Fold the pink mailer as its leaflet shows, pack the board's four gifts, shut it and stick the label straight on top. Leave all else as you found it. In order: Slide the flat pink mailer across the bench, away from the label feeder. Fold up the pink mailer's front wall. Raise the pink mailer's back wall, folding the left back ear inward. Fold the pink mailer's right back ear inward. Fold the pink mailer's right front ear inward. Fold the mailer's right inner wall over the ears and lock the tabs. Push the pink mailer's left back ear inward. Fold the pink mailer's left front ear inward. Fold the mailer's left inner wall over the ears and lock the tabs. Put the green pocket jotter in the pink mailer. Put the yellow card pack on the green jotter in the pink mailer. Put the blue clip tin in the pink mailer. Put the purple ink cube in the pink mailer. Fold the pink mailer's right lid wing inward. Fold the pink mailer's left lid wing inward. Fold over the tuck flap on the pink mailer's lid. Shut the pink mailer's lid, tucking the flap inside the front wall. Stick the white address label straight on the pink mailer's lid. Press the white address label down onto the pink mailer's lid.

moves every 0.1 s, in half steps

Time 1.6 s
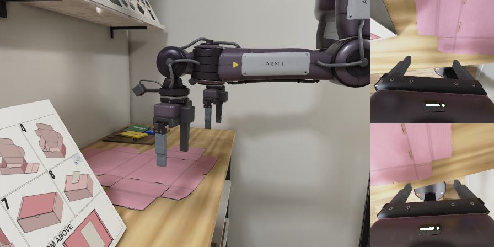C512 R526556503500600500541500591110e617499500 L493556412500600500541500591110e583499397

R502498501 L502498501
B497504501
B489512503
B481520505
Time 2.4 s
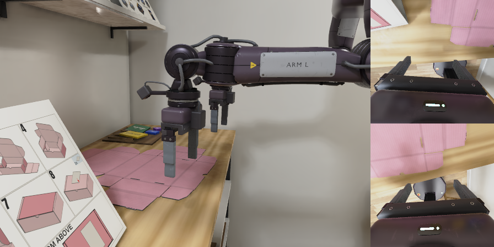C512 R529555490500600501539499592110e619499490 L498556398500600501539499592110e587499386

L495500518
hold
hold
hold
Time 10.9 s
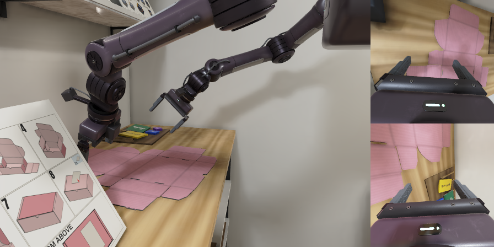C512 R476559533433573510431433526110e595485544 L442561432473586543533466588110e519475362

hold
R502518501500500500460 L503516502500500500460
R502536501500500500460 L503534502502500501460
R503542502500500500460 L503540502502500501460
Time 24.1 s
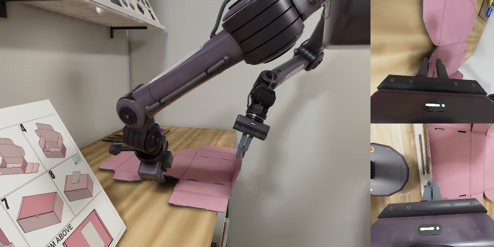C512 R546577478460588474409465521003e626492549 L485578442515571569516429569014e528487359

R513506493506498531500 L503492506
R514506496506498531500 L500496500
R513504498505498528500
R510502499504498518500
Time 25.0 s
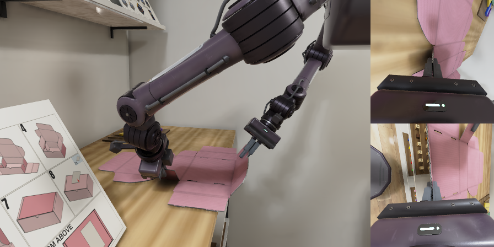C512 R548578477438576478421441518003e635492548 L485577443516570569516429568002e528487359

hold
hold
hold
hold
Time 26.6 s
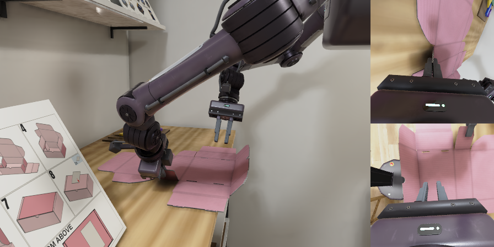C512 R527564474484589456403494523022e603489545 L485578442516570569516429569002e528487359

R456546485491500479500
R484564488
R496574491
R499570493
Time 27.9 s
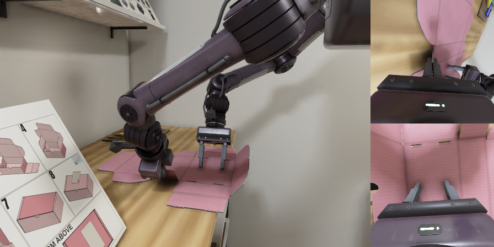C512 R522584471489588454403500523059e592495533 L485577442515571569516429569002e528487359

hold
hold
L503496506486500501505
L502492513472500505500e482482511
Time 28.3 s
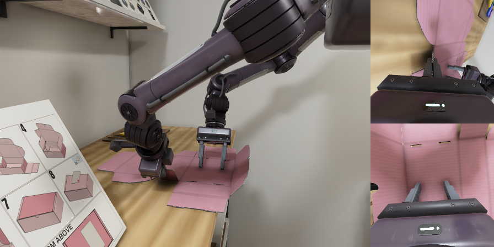C512 R522584471489588454403500523059e592495533 L485577443514574566517433572002e527486359

L501492514467502507500
L501492514469502506500
L498492515469500506500
L498492515468500507500
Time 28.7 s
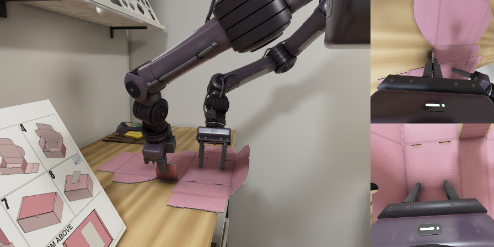C512 R522584471489588454403500523059e591495532 L485576445510589545520454587002e523483363

L497494517468502507500
L497496517468500507500
R504524500 L498498515468500507500
L498498515468500507500
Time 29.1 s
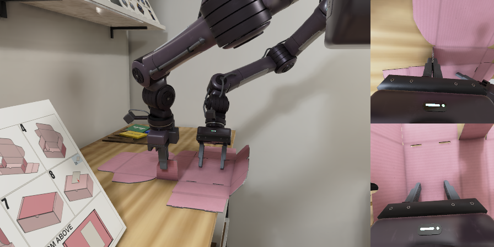C512 R522584471489588454403500523059e591495532 L486575448505598521522479595002e519481375

L498500515468500507500
L498502515471500507500
L497512510484500505500
L497520505495500504500
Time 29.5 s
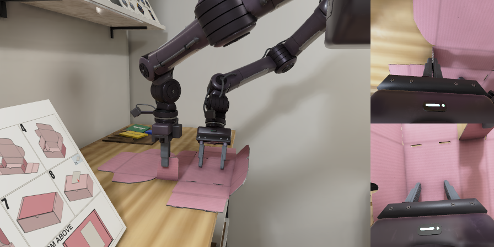C512 R522584471489588453403500523059e591495532 L486574450500600500523500597002e517480389

L499516502506500515500
L505510498509500525500
L514502499510500531500e505504434
L522498498511500534500
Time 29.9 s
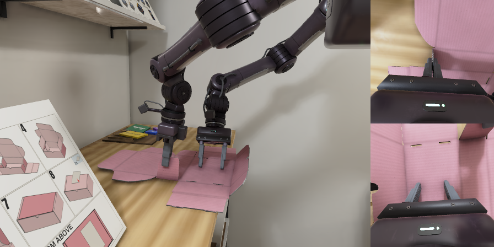C512 R522584471489588453403500523059e592495532 L487574450483599503523501597002e518481380

L524496498509500533500
L527498497508500530500
L538498494509502525500
L551500492507502520500
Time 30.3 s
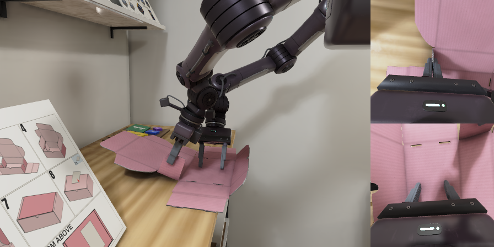C512 R522584471489588453403500523059e592495532 L490572449458590509522501597003e520481370

L563506490505502512500
L570516489503500506500e508506486
L569528488503502506500e503502495
L560538490503502506500
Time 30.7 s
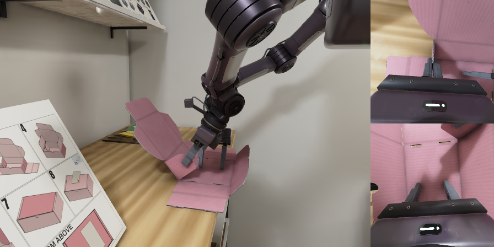C512 R522584471489588453403500523059e591495532 L501572446447584511522501598002e521481366

L543544492
L525546496499502493500
L512546500499502490500
L504546500499502490500
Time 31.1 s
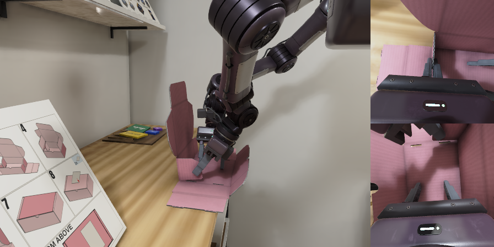C512 R522584471489588454403500523059e591495532 L508579445446584511521501598002e522484367

L499542502
L494530503
L492532502
L495534502499504497500
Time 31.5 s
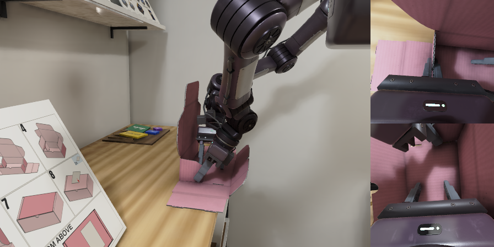C512 R522584471489588454403500523059e591495532 L509583445448585511521500598002e523485368

L495528502
hold
hold
L495528502497504485500e501504507
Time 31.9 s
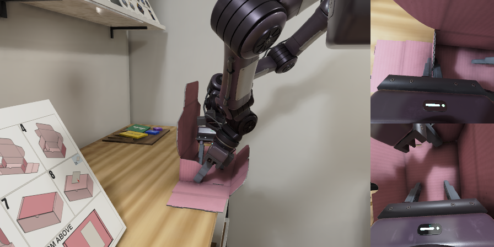C512 R522584471489588454403500523059e591495532 L509584445448585511521500598002e522485368

L496528503494504474500
L497530501493502467500
L497530501493502467500
L497528501494504478500
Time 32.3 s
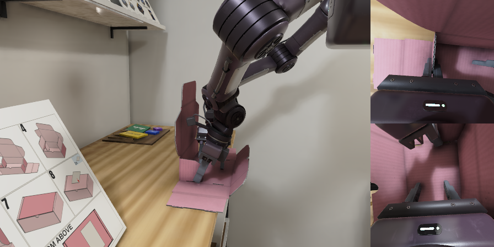C512 R522584471489588454403500523059e591495532 L509584445464593507521500598003e523487369

hold
hold
R510494526494518490460 L498528499498502495490
R515466554486536481460 L501530498
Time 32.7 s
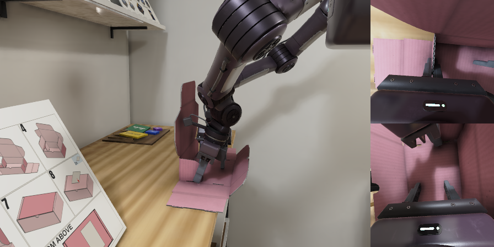C512 R523583472489588453404503528060e593495533 L509584445467594507522500598003e523487369

R510440568481544480460 L502532497
R511432566481546480500 L503534495
R512432564479546479460
R510436565479544479462e547476542
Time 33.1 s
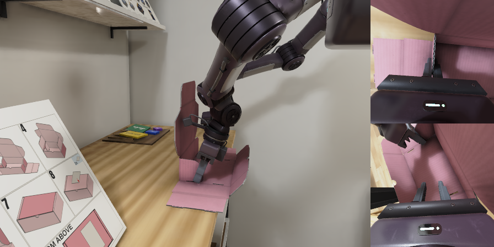C512 R525569487484582445421523557024e604492543 L509584445467594507522500598002e523487369

R507454570479544479500
R501472576481544480500
R498496581480544478500
R494514588480544478500
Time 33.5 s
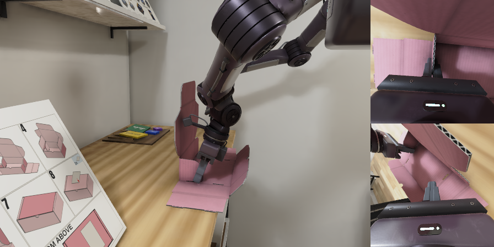C512 R526563503477577440449543574000e612489549 L509584445467594507522500598002e523487369

R491522589481544480500
R488524587481544480500
R480528573481544480500
R465532554482544479500
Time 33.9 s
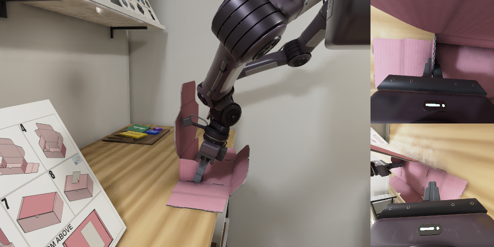C512 R524568522468572438483560578000e611489549 L509584445467594507522500598002e523487369

R447540525482544479500
R434544500483542481500
R440542464489530487500
R457536442497518494500
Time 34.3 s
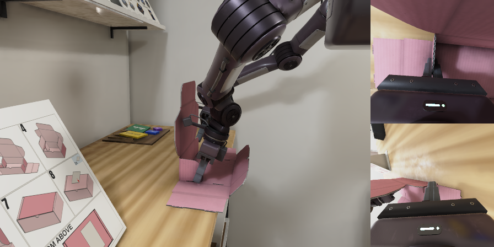C512 R512577522460569440514570570000e600493541 L509584445467594507522500598002e523487369

R493522450504516505500
R528508474511518513500
R548506479514518517500
R548506476514518519500e621528488
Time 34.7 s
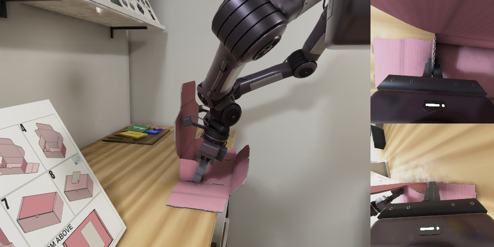C512 R515579516448569450518567572000e618500540 L509584445467594507522500598002e523487369

R534504468523514513500e593520481
R515496460534508505500e559512485
R508494457537504500500
R508496457538504498500
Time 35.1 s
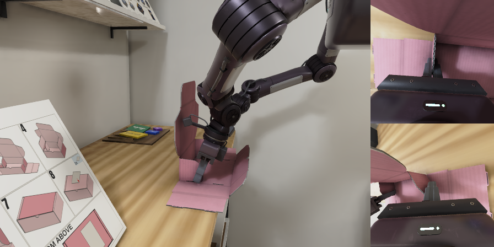C512 R521579508441575469521551584000e632503537 L509584445467594507521500598002e523487369

R504498456538502498500
R502500455538502498500
R492502457538502498500
R482502454535500499500
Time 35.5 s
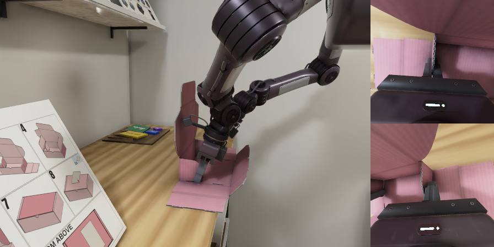C512 R521578499441581493524525594000e632506532 L509584445467594507521500598002e523487369

R462500453529500502500
R442500456521502507500
R452500471512500507500
R479500488
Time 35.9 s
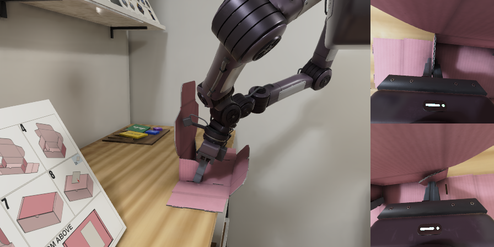C512 R512578491439579506524511596000e623510526 L509584445467594507521500598002e523487369

hold
hold
hold
R497500501
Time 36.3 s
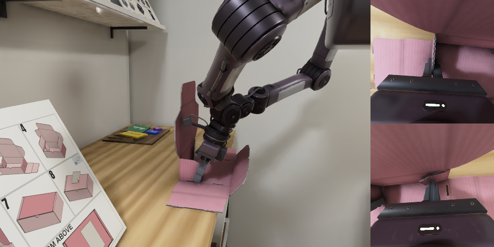C512 R511578490439579506523511597000e622510526 L509584445467594507522500598002e523487369

R495502502
R492502502
hold
hold
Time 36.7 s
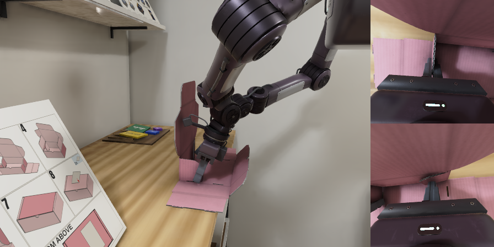C512 R511578490438579506523511597000e622510526 L509584445467594507521500598002e523487369

R526472490493508501500e525494512
R556444481484516500500e554490519
R568434492480518498500e569486520
R569436511480518498500
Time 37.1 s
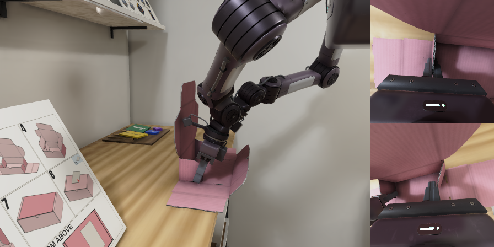C512 R523566489439579504534521592000e631508529 L509584445467594507522500598002e523487369

R571444528479518500500
R570456544479520500500
R564480561480520498500
R559506574480518498500e567448533
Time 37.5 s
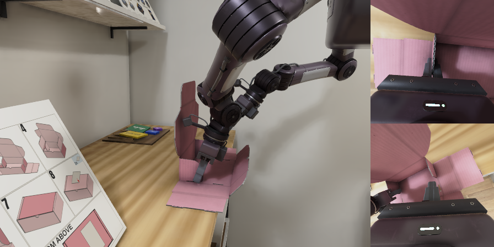C512 R538559499440580501546534582000e649501534 L509584445467594507522500598002e523487369

R554520580482518499500e556440538
R551526581482518499500
R553536569480518498500
R559550551479518500500
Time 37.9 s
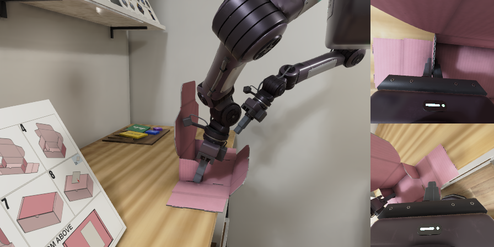C512 R550566515440580497557545569000e660488541 L509584445467594507522500598002e523487369

R560564524479518500500
R557572497482518499500
R548574476482518499500
R533568461485516498500
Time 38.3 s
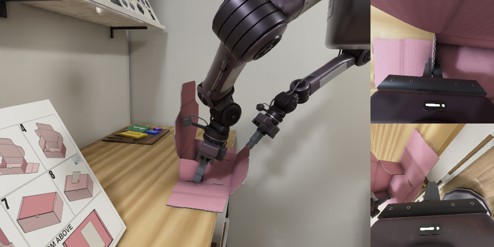C512 R562581514439579494565554553000e667487538 L509584445467594507522500598002e523487369

R496542441491510500500
R461512430496504500500
R442482456497508498500
R439462491493516496500
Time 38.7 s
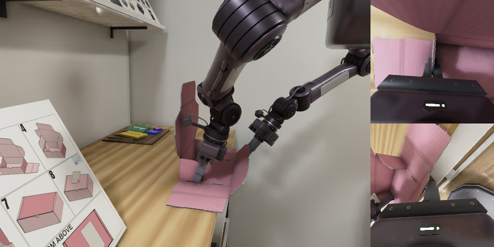C512 R554582503439579494569556546000e665497528 L509584445467594507521500598002e523487369

R440456501489524496500e475526488
R444462489489530496500e474534476
R451470473489532496500
R455476457486532497500
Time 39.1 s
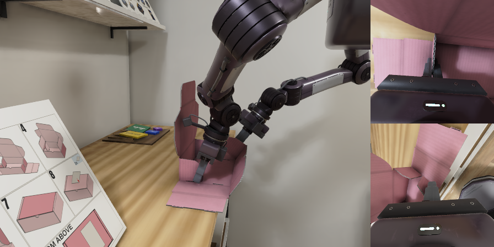C512 R544574500441581500579557524000e660504523 L509584445467594507521500598002e523487369

R468488446485532498500
R483500440487532499500
R499512440485532498500
R511514447481530501500e503510463
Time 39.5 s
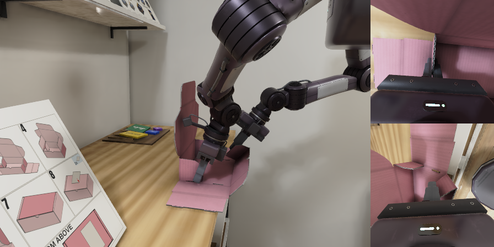C512 R541574487443582505582558497000e656511511 L509584445467594507522500598002e523487369

R520478465476520507500
R526438487470512513500
R536432506467510514500
R544448520467510514500e572446522
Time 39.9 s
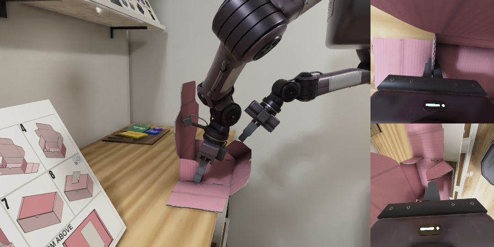C512 R548562485435576494575562475000e667505509 L509584445467594507522500598002e523487369

R548476541467508514500
R551500556467508514500
R552516566467508514500
R552524570466508515500
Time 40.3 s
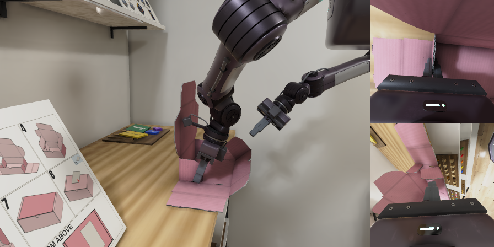C512 R560562497427565480566561455000e680491516 L509584445467594507522500598002e523487369

R548532570466508515500
R539540565467508514500
R521556557467510514500
R505570549467510514500
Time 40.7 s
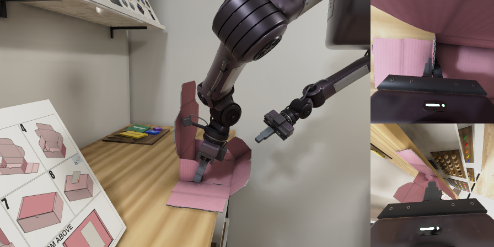C512 R568573511419550471556553436000e682488519 L509584445467594507522500598002e523487369

R493578542467508514500
R481580538470508513500
R458576534479506509500
R444568526491504504500
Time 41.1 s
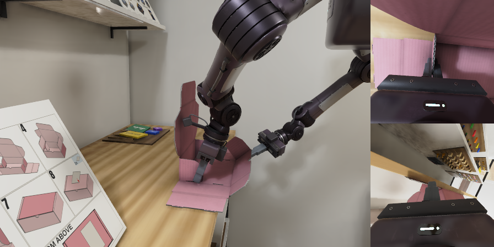C512 R561589519413536467547544424000e667501519 L509584445467594507522500598002e523487369

R459540516
R486514504
hold
R500502500
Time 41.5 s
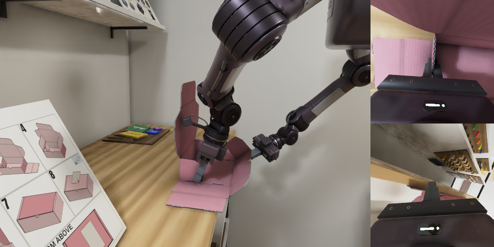C512 R558593520413537467547544424000e660505520 L509584445467594507522500598002e523487369

R492502502 L503534495
R462500511e474504513
R436494517e460510519
R444464514e486500513
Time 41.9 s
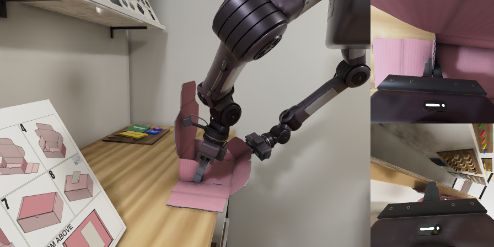C512 R550591522413537467547544424000e655506522 L509584445467594507522500598002e523487369

R469436503e525492496
R483420493501500498500e541488484
R484418484503500499500
R480424475510500499500
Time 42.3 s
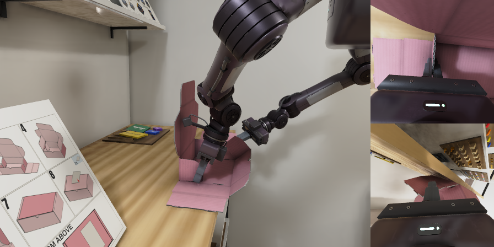C512 R546574520413538468548545425000e663504520 L509584445467594508521499598002e523487369

R477436471516500495500
R477452471524500495500
R480466475531500494500
R485476473534500492500
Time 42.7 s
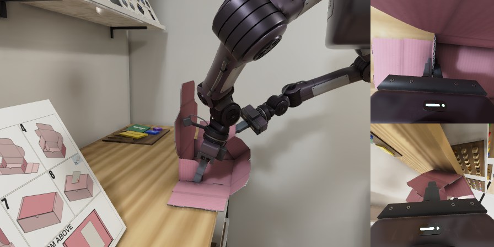C512 R543565514415548477550557435000e669501517 L509584445467594507521500598002e524487369

R488478473534500492500
R486482472534500492500
R486484472534500492500
R487486470534500492500e502506485
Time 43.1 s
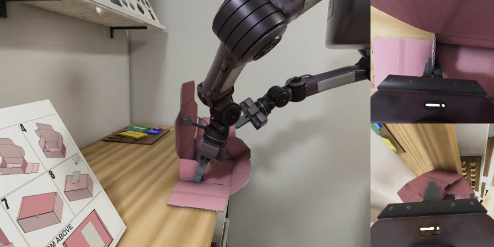C512 R541560508419558491554569452000e670501514 L509584445467594507521500598002e524487369

R490488469533500491521
R499500477524498490500
R511514485516494493540
R517522491513494493540
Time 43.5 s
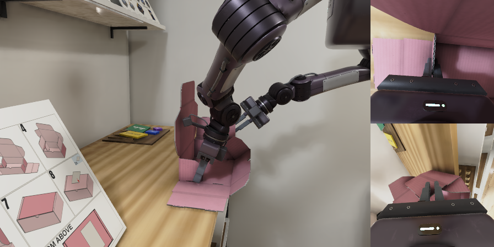C512 R542561504422563499559573466018e671502511 L509584445467594507521500598002e523487369

R516522493513494493540
R514522492511494492537
R515522490512494491540
R514520492514494492529
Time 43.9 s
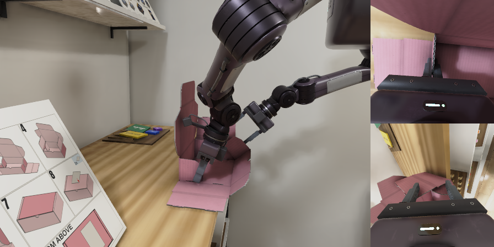C512 R546565502426567502565572476075e672502511 L509584445467594507521500598002e523487369

R514520492513494493535
R514522492513494493500
R513520489511496492508
R505514487499506497500
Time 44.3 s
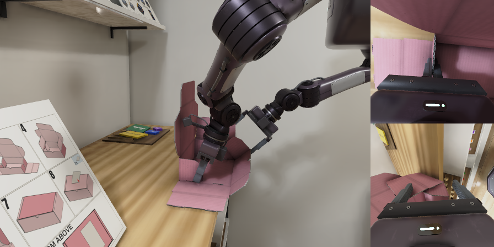C512 R550569500429570506569571483104e672501510 L509584445467594507521500598002e523487369

R496508482487514502500
R490504481482518504500
R491504479479518504504
R493506480481518505500
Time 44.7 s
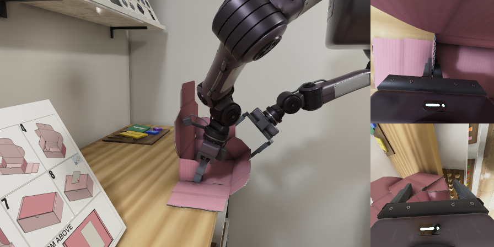C512 R548570496427568506562569464108e673503503 L509584445467594507521500598002e523487369

R492506482482516504500
R495504488490510501500
hold
hold
